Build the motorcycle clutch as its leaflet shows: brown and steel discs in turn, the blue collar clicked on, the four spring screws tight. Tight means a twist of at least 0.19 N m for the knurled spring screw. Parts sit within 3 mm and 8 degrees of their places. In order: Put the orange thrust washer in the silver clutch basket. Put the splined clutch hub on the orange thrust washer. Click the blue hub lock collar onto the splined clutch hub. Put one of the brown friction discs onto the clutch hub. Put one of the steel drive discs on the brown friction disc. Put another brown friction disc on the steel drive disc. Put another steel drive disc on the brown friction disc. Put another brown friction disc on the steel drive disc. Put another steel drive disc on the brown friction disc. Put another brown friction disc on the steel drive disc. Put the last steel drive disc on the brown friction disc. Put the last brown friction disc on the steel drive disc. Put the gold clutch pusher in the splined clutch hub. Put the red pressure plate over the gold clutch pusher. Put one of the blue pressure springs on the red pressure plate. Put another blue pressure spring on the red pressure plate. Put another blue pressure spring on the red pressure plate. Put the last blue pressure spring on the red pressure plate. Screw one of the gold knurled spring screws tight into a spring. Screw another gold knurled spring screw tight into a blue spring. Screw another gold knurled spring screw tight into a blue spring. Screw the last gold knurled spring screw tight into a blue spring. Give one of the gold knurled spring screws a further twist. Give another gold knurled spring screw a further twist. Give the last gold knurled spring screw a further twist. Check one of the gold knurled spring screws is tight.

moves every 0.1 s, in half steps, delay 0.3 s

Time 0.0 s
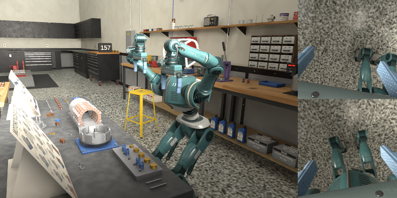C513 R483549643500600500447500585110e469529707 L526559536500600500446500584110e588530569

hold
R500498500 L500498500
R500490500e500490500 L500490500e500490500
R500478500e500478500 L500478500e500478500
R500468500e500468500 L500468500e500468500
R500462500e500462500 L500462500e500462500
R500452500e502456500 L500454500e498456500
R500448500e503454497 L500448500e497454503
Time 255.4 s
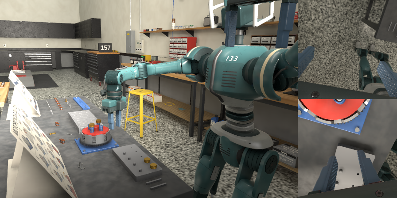C513 R465593490500600500530500595036e486537563 L549502368500600500454500589110e613473396

R545514455500406500500
R547516455500406500500e501504459
R547516455500404500500e501500461
R547518453500404500500e503500456
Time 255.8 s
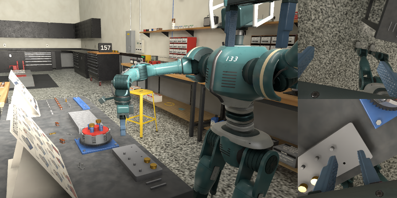C513 R473596481500600500470500595036e485539555 L549502368500600500454500589110e613473396

R549518452500404500500
R550518450500406500500
R552522449500406500500
R554526447500410500500
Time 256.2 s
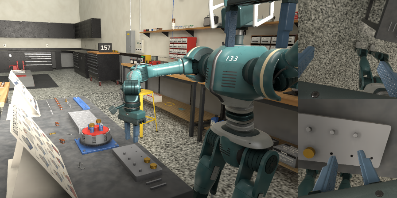C513 R484600471500600500415500552036e486539546 L549502368500600500454500589110e613473396

R552526449500418500500
R535524465500446500500e512504461
R517522484500474500500
R505512495
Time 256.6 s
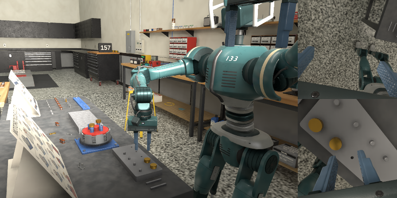C513 R495605460500600501401500490036e489542534 L549502368500600500454500589110e613473396

R502504500
hold
hold
R498510500
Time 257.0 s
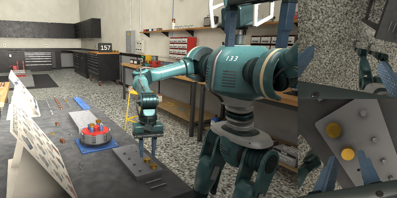C513 R497608458500600501402500478036e490542532 L549502368500600500454500589110e613473396

R498522500
R498528500
R500524500
R500514500
hold
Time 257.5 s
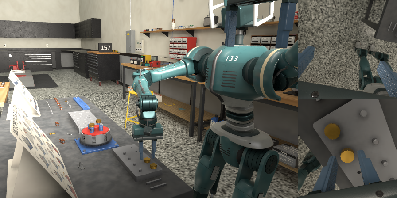C513 R497611458500600501402500478036e490544532 L549502368500600500454500589110e613473396

hold
R500500500500498500465
hold
hold
hold
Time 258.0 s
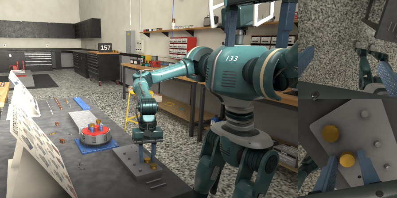C513 R497613458500600501403500477030e490545531 L549502368500600500454500589110e613473396

hold
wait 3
R500488500
R497474503500498500500
R479460517500486500500
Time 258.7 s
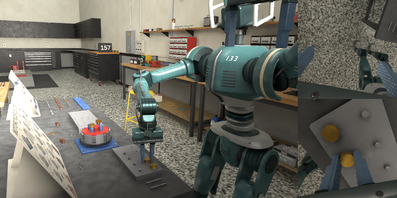C513 R497613458500600501403500477023e490545531 L549502368500600500454500589110e613473396

R458452532500472500500
R437448549500456500500
R423446560500442500500
R418448565500434500500e484460565
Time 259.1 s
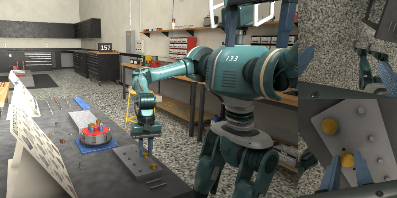C513 R492606461500600500405500468023e488541536 L549502368500600500454500589110e613473396

R416452566500428500500
R412456567502424502500
R413462569502424500500
R413466571500422500500
